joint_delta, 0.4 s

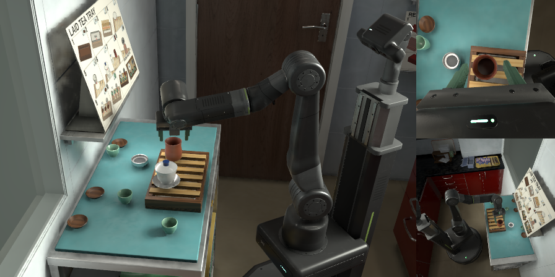R joints 22 17 85 -28 79 95, 402 -308 141, -16 -43 -89, -94 35 0, 71. Torso joints 247. Base. Camera 884 890 927, -39 -76 -52, -90 44 2

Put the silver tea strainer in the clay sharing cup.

R537534376581547323505
